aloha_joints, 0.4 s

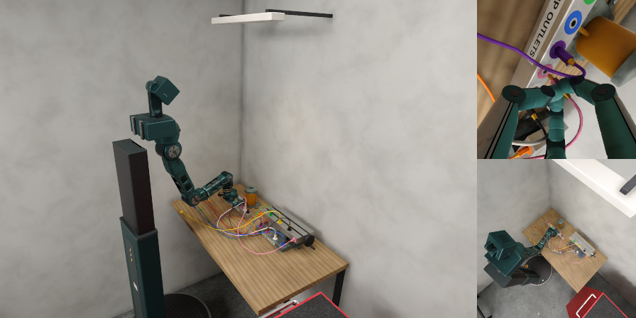R joints -2 15 93 -1 -104 10, 569 2 929, 69 -9 -72, 71 -10 70, 0, tips 0 1 145, 9 5 151, -9 5 151. Torso joints 784. Base. Camera -559 -1320 1940, 59 71 -37, 77 -64 2
[-0.043, 0.258, 1.624, -0.010, -1.811, 0.173, 0.00, 0.000, 0.001, 0.145, 0.009, 0.005, 0.151, -0.009, 0.005, 0.151, 0.784, 0.000, 0.000, 0.000]

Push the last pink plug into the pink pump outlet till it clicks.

[-0.049, 0.243, 1.601, -0.027, -1.753, 0.169, 0.22, 0.000, 0.016, 0.133, -0.025, -0.015, 0.120, 0.025, -0.015, 0.119, 0.784, 0.000, 0.000, 0.000]
